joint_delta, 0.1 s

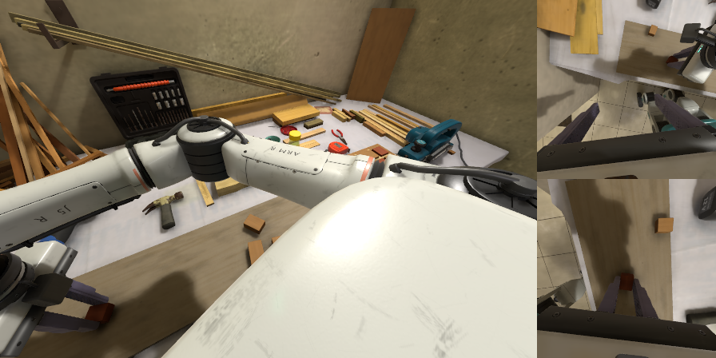R joints 85 -10 -88 73 -95 91 29, 410 127 37, 0 0 -100, 80 -60 0, 29. L joints 116 74 -84 120 113 -112 51, 330 330 225, 0 0 -100, 0 -100 0, 128. Torso joints 359. Base. Camera 125 -59 460, 48 -51 -71, -73 -68 0

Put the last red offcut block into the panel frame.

R513502511505510512503471 B500500500
